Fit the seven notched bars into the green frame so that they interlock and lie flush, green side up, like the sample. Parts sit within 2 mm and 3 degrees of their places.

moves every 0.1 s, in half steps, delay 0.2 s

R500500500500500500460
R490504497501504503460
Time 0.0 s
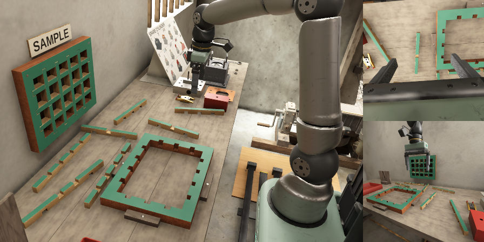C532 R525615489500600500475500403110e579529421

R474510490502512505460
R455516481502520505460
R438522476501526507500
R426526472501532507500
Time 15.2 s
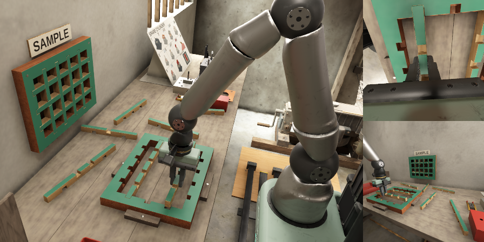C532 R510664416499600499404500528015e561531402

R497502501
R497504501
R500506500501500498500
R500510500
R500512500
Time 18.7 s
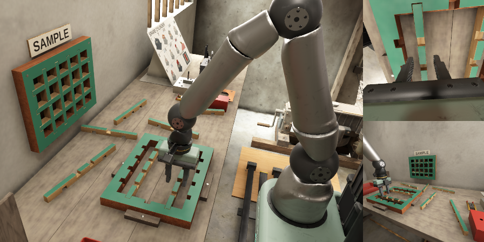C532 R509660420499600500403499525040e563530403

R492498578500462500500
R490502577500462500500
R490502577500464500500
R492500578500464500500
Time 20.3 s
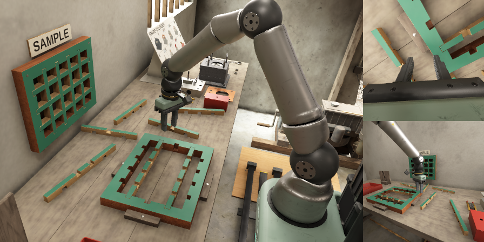C532 R501658489500600500435500424040e553546441

R494506559502472501500
R495510545502480501500
R496510535500488500500
R497512521
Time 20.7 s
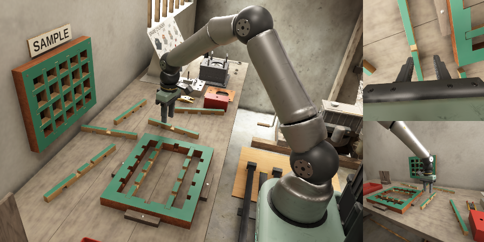C532 R500659503500600500455500411040e552552450

R500510509
hold
hold
hold
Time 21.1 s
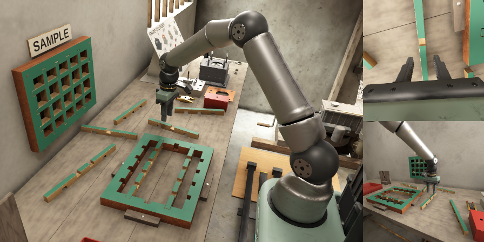C532 R499661507500600499458499409040e552554452

R498520499
R500542500
R500550500
R500542500502500501500
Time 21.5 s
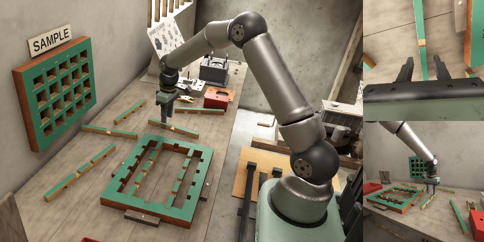C532 R499666507500600499458499409040e550556453

R500530500
R500518500
R500508500
hold
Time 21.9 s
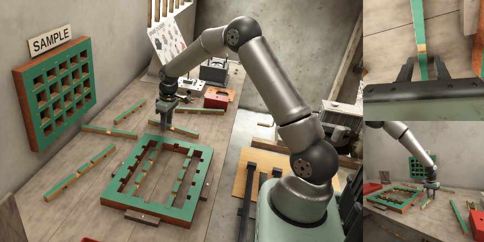C532 R499673507500600500458500409040e549559455

hold
R500498500500500500460
hold
hold
hold
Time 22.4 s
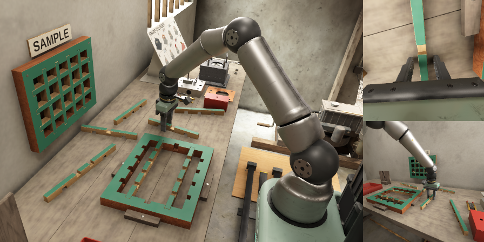C532 R499673507500600500458500409015e549559455

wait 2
R500482500
R501462498
R501444489
R499440474
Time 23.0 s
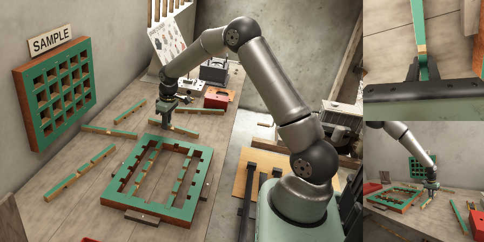C532 R499670507500600500458500409015e550557454

R497454441500496500500
R498478411500492500500
R498494398498490499500
R498498395498488499500
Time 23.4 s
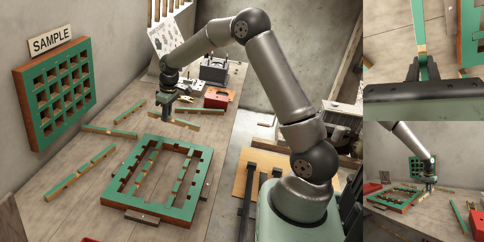C532 R499660498499600500460500408015e553548445

R496500394500490500500
R497500397500490500500
R499504409498492499500
R499510426498492499500
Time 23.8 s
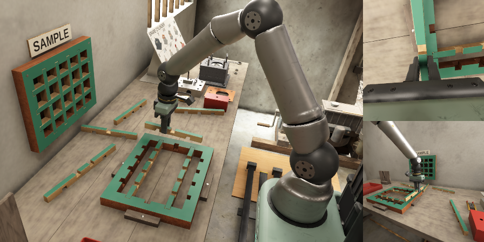C532 R499659475499600501467500406015e555541433

R498514446
R498516467500498500500
R500514484500498500500
R500510496
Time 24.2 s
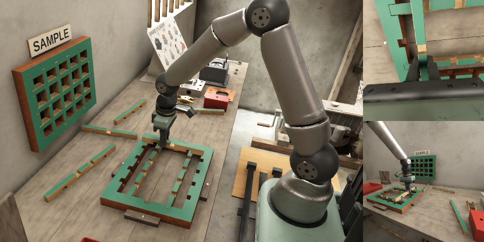C532 R498662460500600500472500404015e554539429

R501504498
hold
R500500500
hold
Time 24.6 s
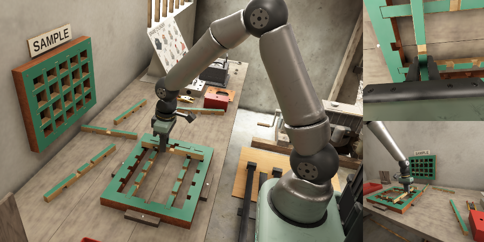C532 R498664459500600500472500404015e554540429

hold
R500502500
R500506500
R500510500
R500510500
R500510500
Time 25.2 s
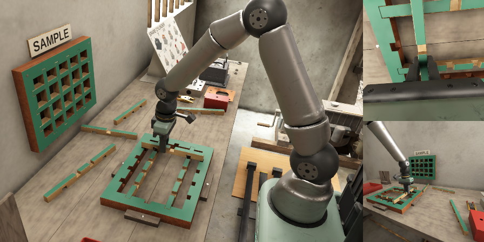C532 R498665459500600500472500404015e553540429

R500512500
R500512500
R500512500
R500512500
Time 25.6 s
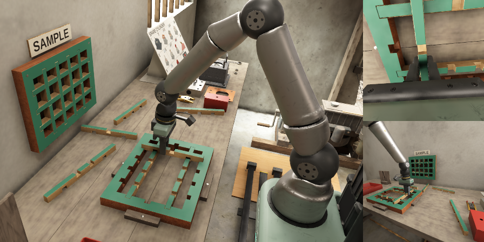C532 R498667459499600500472500404015e552541430

R500512500
R498512499
R500514500
R500514500
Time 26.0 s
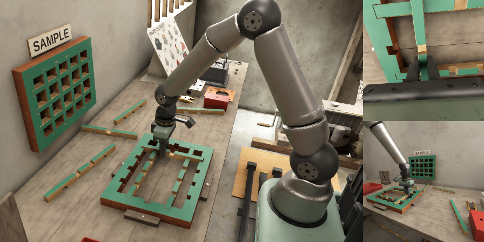C532 R499670459500600500473500404015e551542431

R500512500
R500508500
hold
hold
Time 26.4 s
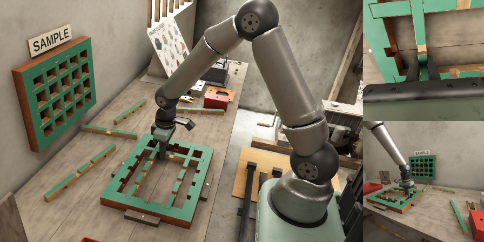C532 R499671459499600500472500404015e550543431

R500506500500500500517
R500504500500500500525
hold
R498496499
R498482499
R497466501
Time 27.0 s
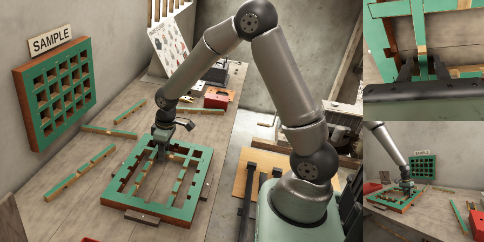C532 R499672459500600500472500404040e550543431

R493448505
R480442514
R455456530500498500500
R433478545500496500500
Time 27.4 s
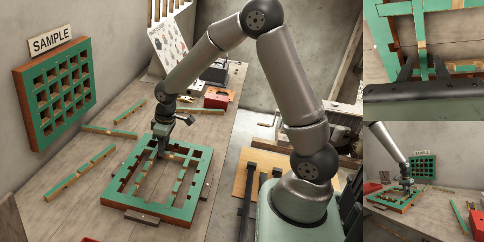C532 R497663459499600500472500404040e554540429

R421494554499494497500
R421498554500494500500
R421500554500494500500
R421500554500494500500e457558540
